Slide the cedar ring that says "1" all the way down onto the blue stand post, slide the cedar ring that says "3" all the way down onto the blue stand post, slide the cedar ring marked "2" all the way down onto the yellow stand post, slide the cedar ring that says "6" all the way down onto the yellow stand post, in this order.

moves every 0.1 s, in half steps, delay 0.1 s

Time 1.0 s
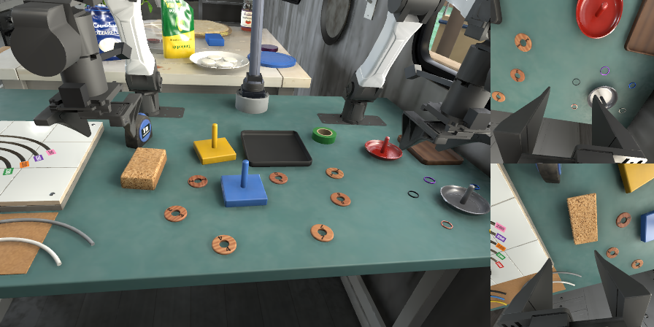C533 R445570374501600502600499506075 L591572383498600501600501506075

hold
L489502496494504500500
L471502492483512500495
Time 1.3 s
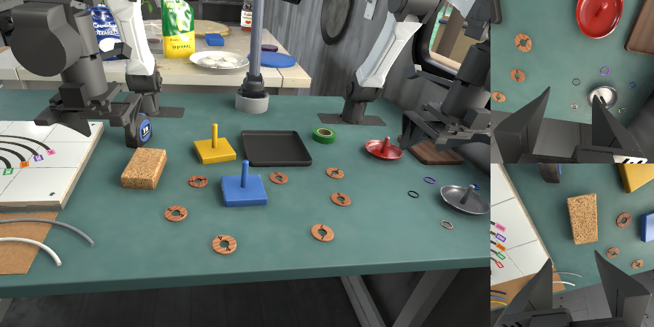C533 R445570374501600502600499506075 L591572383498600501600502506075

L452506485470520502500
L431506480457530502497
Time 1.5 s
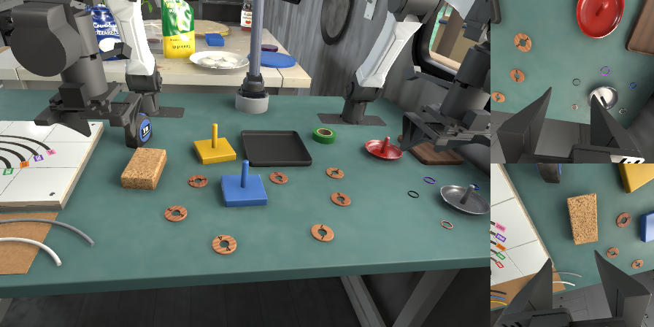C533 R445570374501600502600498506075 L590573383498600500600502505070

L417498477448538503500
L411498477444542504497
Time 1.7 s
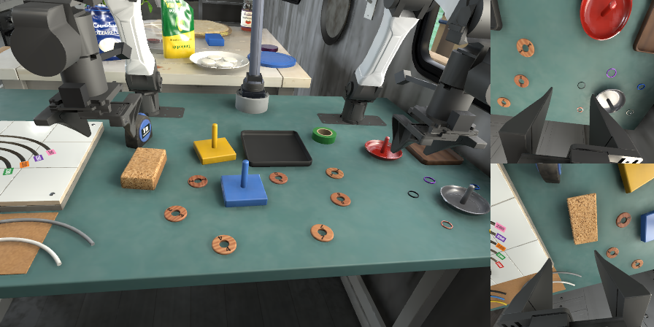C533 R445570374501600502600498506075 L585575384498600495600502499067

L412502484446544504500
L419508490450542504497
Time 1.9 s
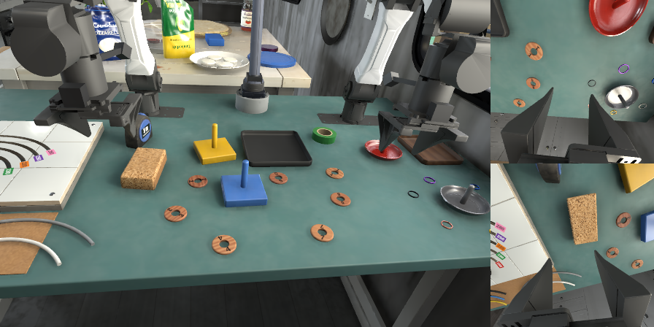C533 R445570374501600502600498506075 L579575384497599484599502489064

L425510495454540503500
L434508494457538502500
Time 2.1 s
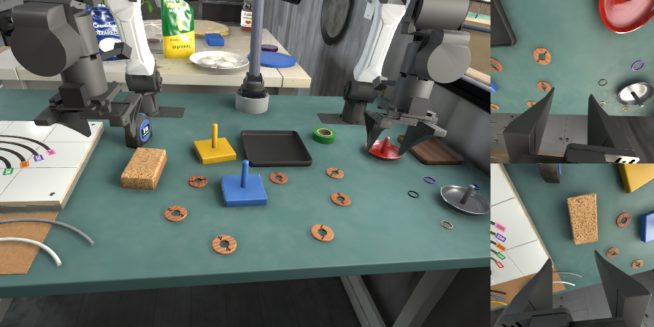C533 R445570374501600502600498506075 L573576386494597476598501479061

L438508495460534501500
L441512498464528500497
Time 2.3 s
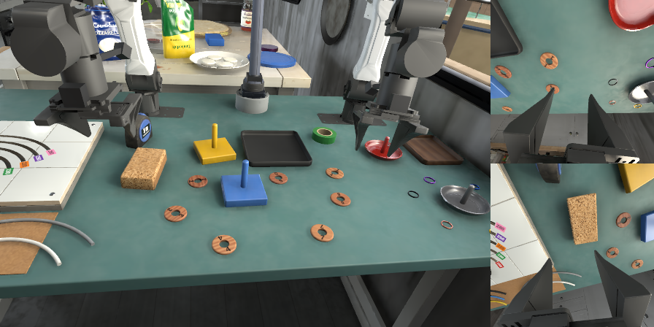C533 R445570374501600502600498506075 L569578387491595470596500471061

L439528506473520499500
L437552516486510497500
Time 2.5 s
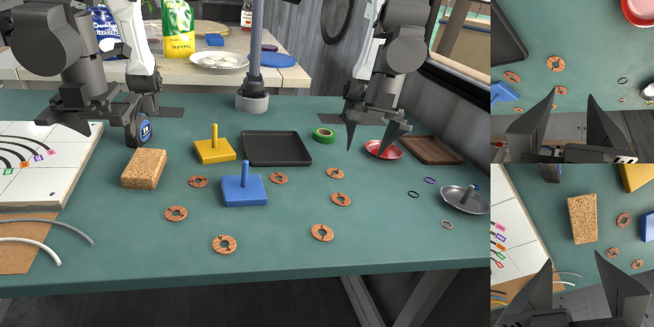C533 R445570374501600502600498506075 L564579388488593465594498465058

L446562521497506497500
L465560526503502497500
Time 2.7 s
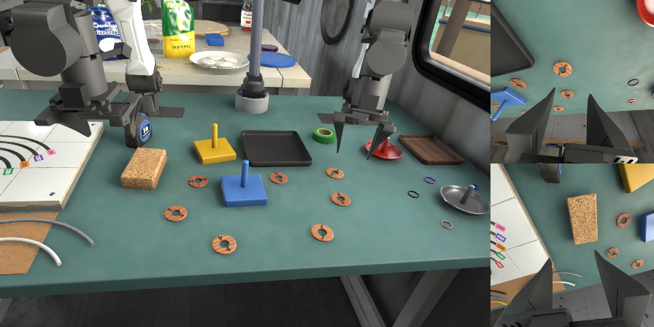C533 R445570374501600502600498506075 L560583390487592463592497460058

L484548522506498496500
L497536514
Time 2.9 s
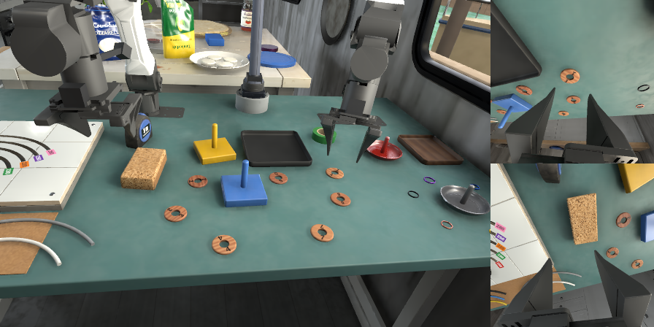C533 R445570374501600502600498506075 L557586392487592464591497459058

hold
hold
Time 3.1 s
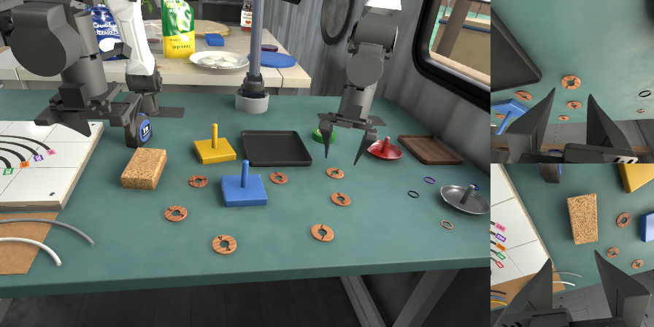C533 R445570374501600502600498506075 L557588394488593466591497459058

L496514499498498499500
L489518488491500501500
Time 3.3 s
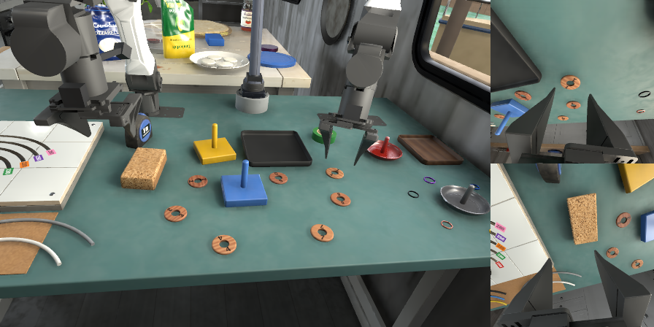C533 R445570374501600502600498506075 L557588393488593465591497460058

L481524476483500505500
L479534476481502506500
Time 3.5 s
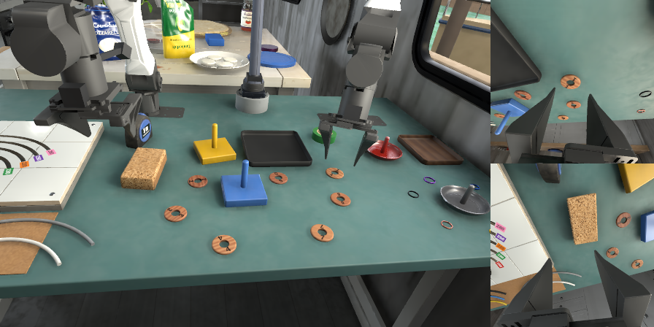C533 R445570374501600502600498506075 L557588393487593464591497460058

L482540479481502506500
L488544487485500505500
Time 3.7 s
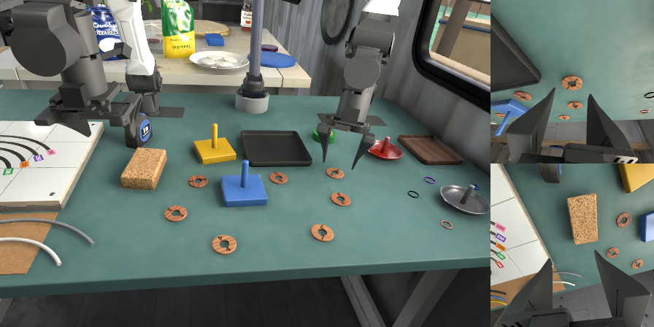C533 R445570374501600502600498506075 L556590392486591461591497459058

L495544496
L500542506496500501500
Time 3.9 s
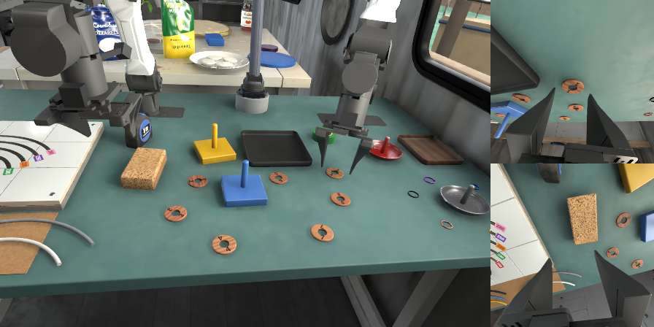C533 R445570374501600502600498506075 L555593391485590459591497459058

L504538514500500500500
L503532516
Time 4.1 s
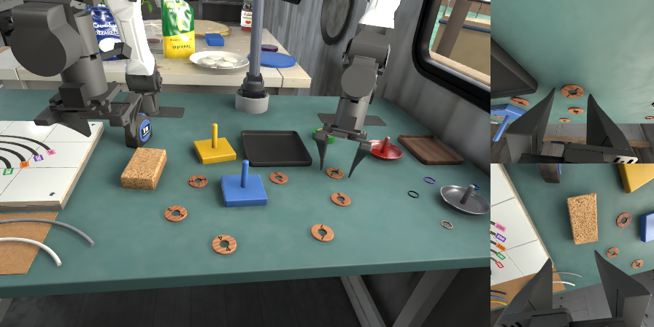C533 R445570374501600502600498506075 L555595392484589458591497459058

L505532517503500497472
hold
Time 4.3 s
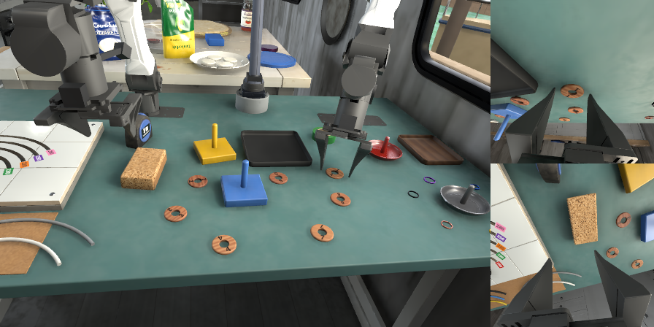C533 R445570374501600502600498506075 L555595392484589457591497459058

L508530513
hold
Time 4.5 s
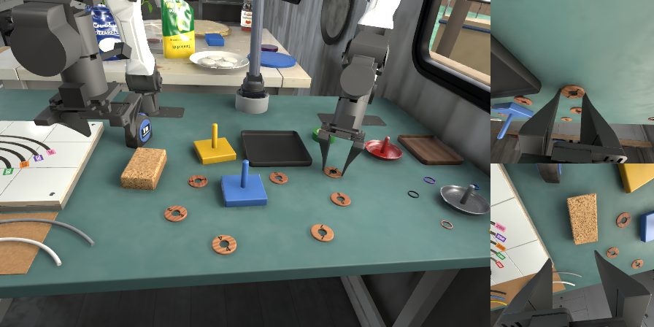C533 R445570374501600502600498506075 L554595392482588457591498458039

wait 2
L512510521509498493500
L510486527513498492500
L508446537516500491500
L504406542521500488500
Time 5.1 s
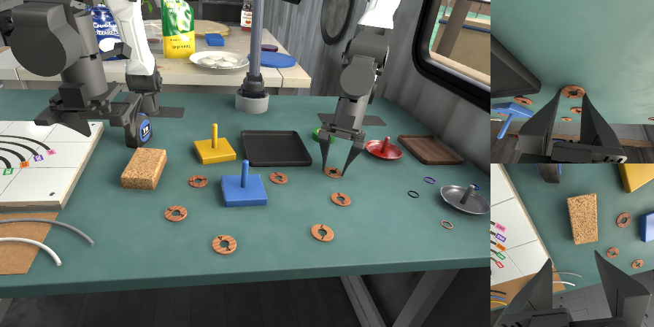C533 R445570374501600502600499506075 L554595392482588457591498458039

L481376523516502491500
L455364495506504494500
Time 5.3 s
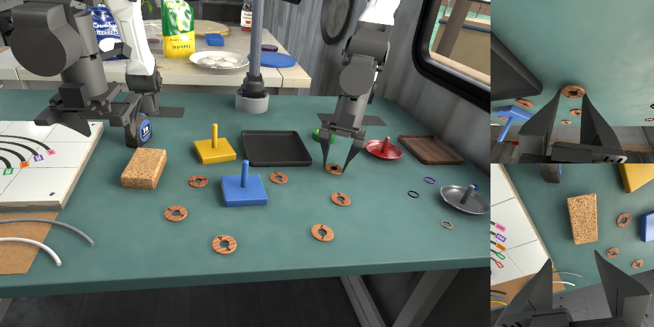C533 R445570374501600502600499506075 L555592395484591462591498458039

L426378474501510496500
L406408465501518496500
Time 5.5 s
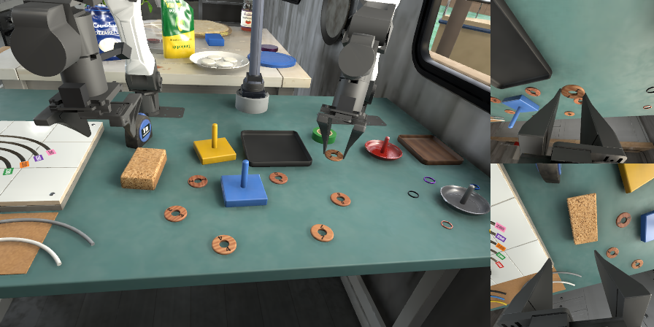C533 R445570374501600502600498506075 L552582393484591462590498457039

L389446459504522495500
L380476456506524494500
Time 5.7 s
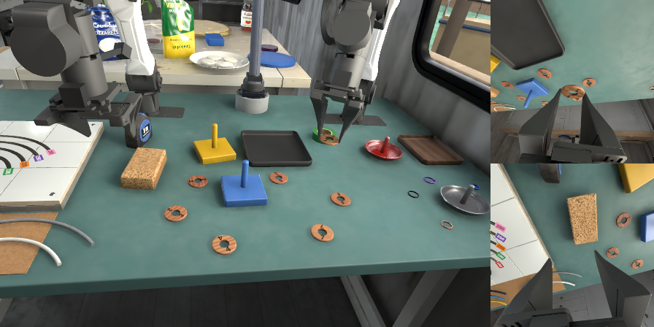C533 R445570374501600502600498506075 L545571389480589459588498453039

L375496456507526492500
L373504457507528492500
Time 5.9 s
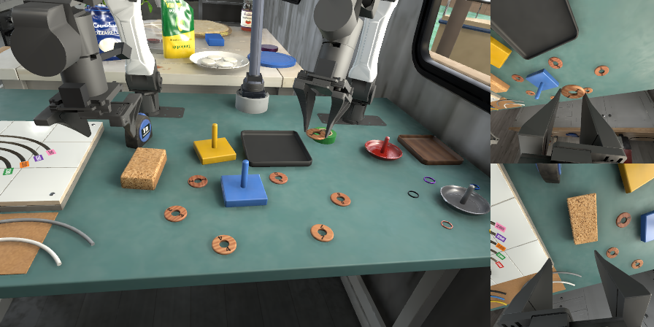C533 R445570374501600502600498506075 L536568385478589461585498448039

L374510460506530494500
L378516461506530496500
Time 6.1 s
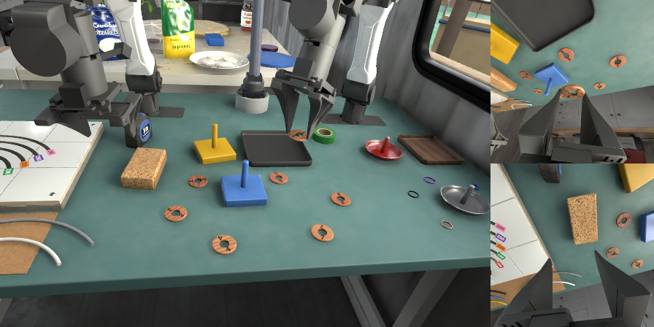C533 R445570374501600502600498506075 L526567381476589462582498443039

L392520464503524497500
L406524467501516498500
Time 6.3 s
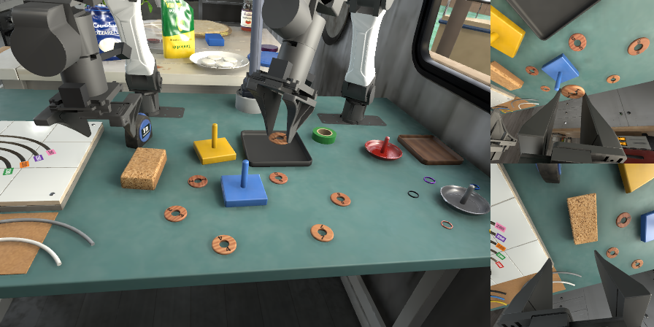C533 R445570374501600502600498506075 L516567377474589463578498438039

L430530475498510499500
L453532483498508499500
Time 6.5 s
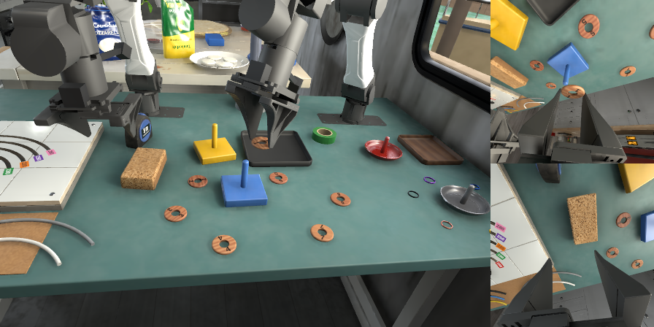C533 R445570374501600502600499506075 L508568373471588463576497435039

L474528491
L482520491
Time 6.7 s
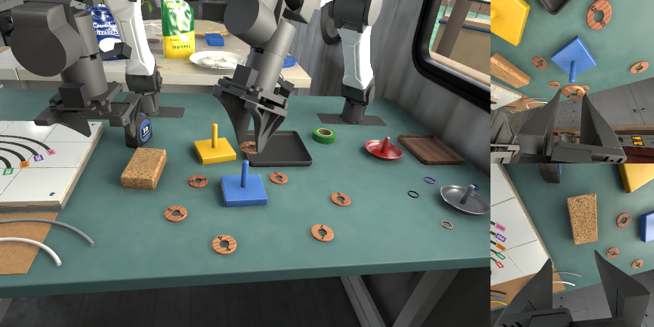C533 R445570374501600502600499506075 L505570372471588464575497434039

hold
hold
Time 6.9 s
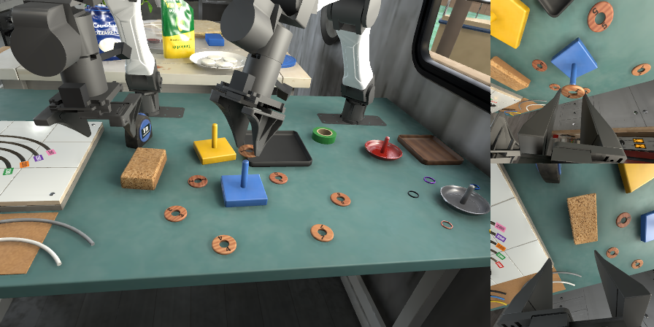C533 R445570374501600502600499506075 L504571372471589464575497433039

L481522487
L479538486495504502500
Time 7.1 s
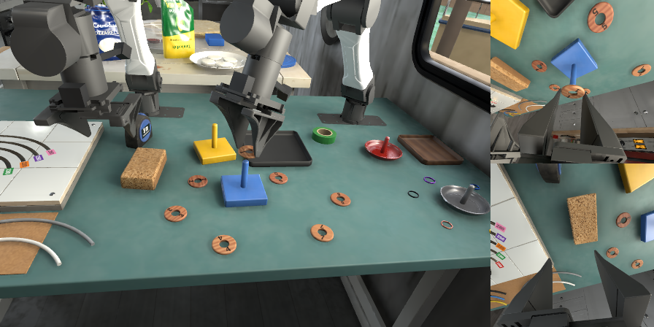C533 R445570374501600502600499506075 L504571372472589464575497433039

L481550489497504503500
L487562495500504500500
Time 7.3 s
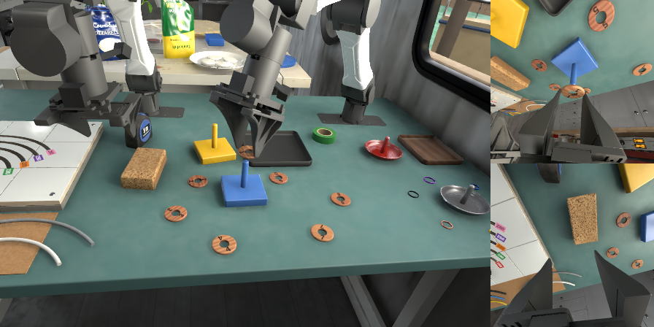C533 R445570374501600502600499506075 L504571371471588464575497433039

L496568505504504495500
L501560509506504494500
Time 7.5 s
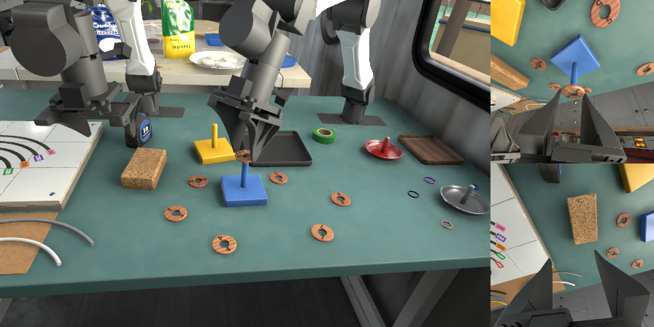C533 R445570374501600502600499506075 L503574371470588463575497433039

L498548506
L498542506
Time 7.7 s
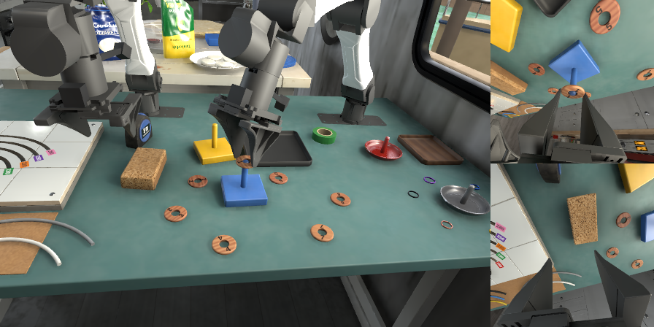C533 R445570374501600502600499506075 L503577371471589464575497433039

hold
L498534506
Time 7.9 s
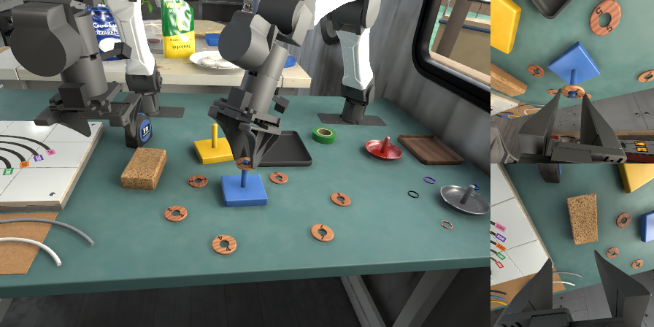C533 R445570374501600502600499506075 L503578371471589464574497433039

hold
hold
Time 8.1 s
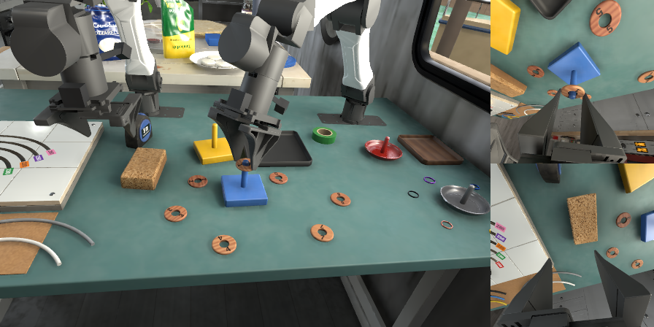C533 R445570374501600502600499506075 L503578371471589464574497433039

L492534499500504500500
L486540493497504501500
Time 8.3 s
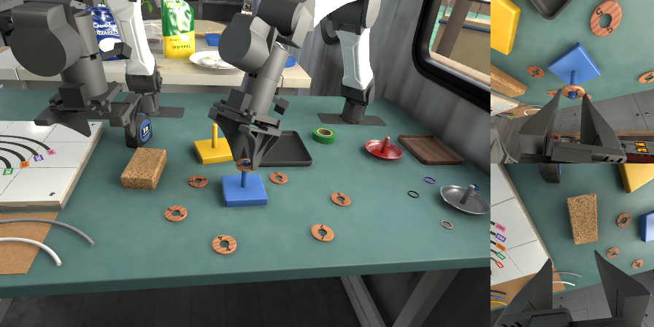C533 R445570374501600502600499506075 L503578371471589464574497433039

L484554490495504502500
L484562490
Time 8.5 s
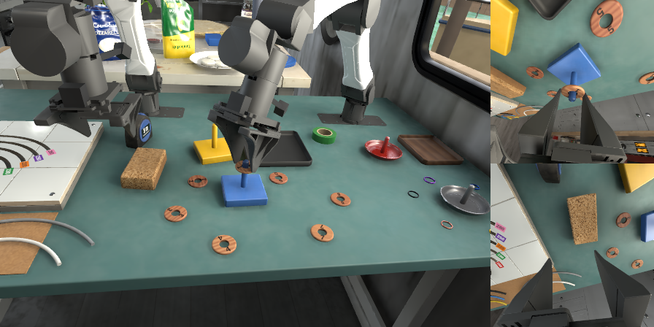C533 R445570374501600502600499506075 L503580371471588464575497433039

L489570496
L495574502
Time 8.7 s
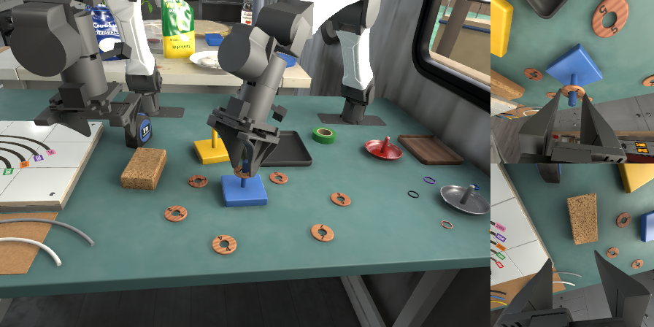C533 R445570374501600502600499506075 L503582370470588463574497433039

L501570509503502499500
L506562513504502495500
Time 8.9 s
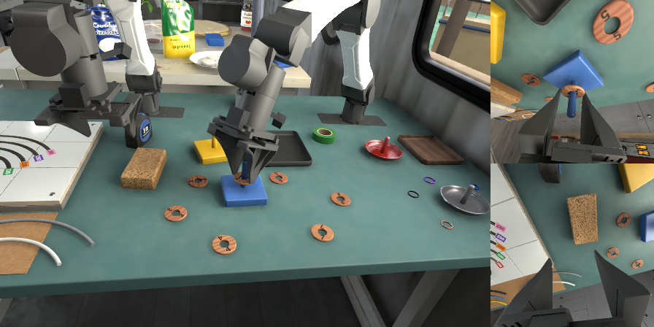C533 R445570374501600502600499506075 L503587371470588463574497433039

L503544510
L502534507503502497500
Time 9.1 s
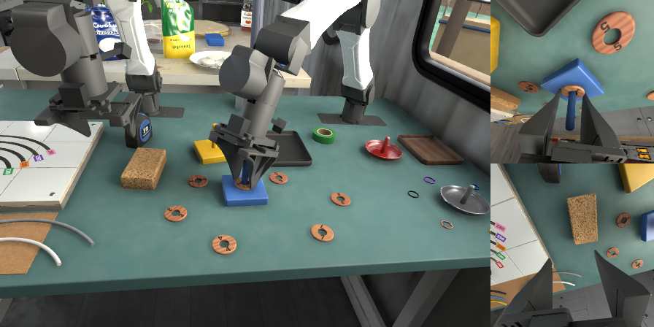C533 R445570374501600502600499506075 L504589372470588463574497433039

L501532509
hold
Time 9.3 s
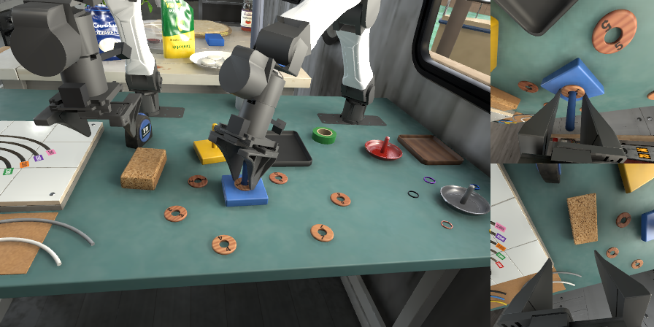C533 R445570374501600502600499506075 L503589371470588463575497433039

L500500500500500500500
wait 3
L499500502500500500510
hold
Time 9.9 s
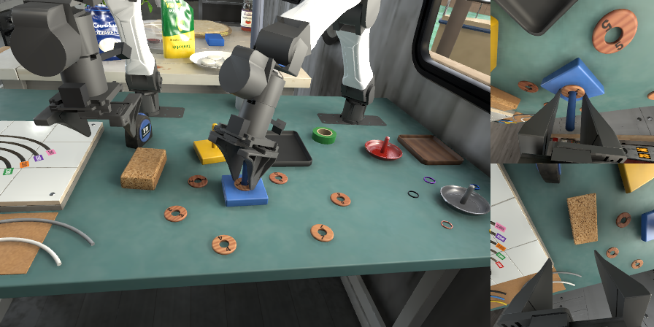C533 R445570374501600502600499506075 L503589371470588463575497433039

L499502502
hold
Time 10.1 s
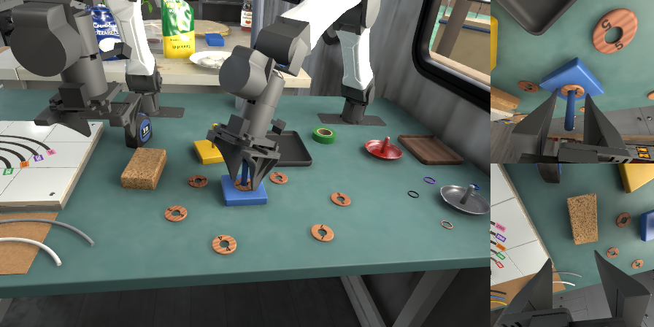C533 R445570374501600502600499506075 L503589371470588463575497434049

R501500498 L499502504501500498509
R514506486494496500500 L505496515506502496500
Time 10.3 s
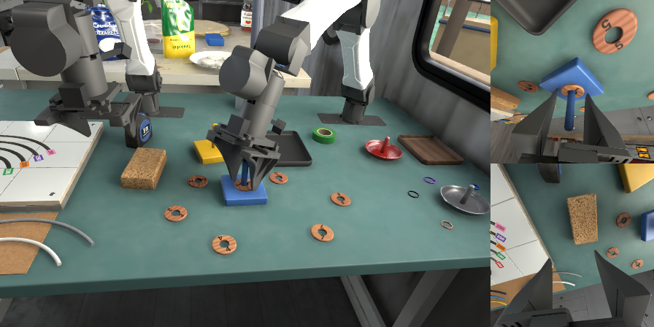C533 R445570374501600502600499506075 L503589371470588462575497434057

R532514469484492498494 L515488531509500493500
R553518446471486498500 L529454544512498491500
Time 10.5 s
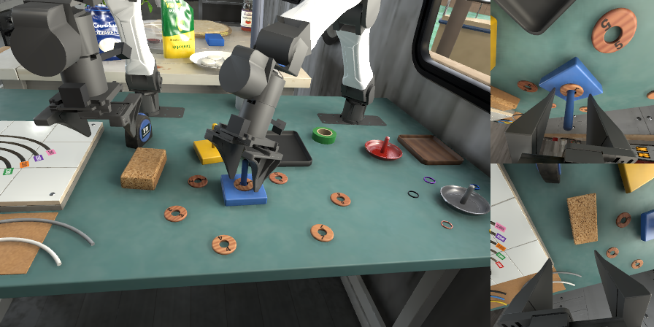C533 R445570374501600502600499506071 L503589371470588463575497434058

R573520424458480498496 L548412557512496491500
R587518414450476497500 L577378563512490491500
